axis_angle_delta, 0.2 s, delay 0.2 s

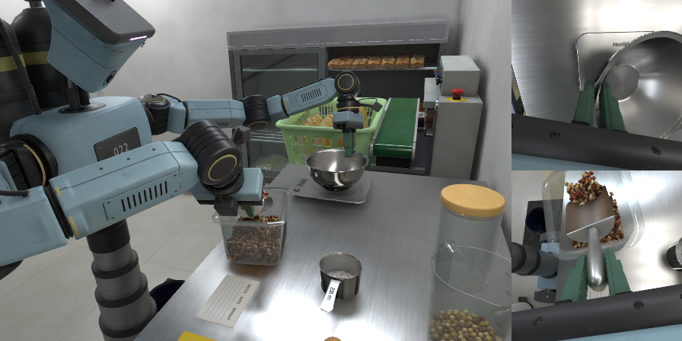R 439 -63 162, -11 61 -78, 98 20 2, 22. L 551 460 95, 12 -33 -94, -26 -92 29, 8. Camera 726 -614 498, -38 84 -38, 92 39 -7

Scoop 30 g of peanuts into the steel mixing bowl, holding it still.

right position: 0.1 -0.5 -1.2; rotation: 0.98 0.21 0.00 7.9; gripper: 0.0
left position: 0.0 0.0 0.0; rotation: 0.60 -0.74 -0.30 0.1; gripper: 0.8
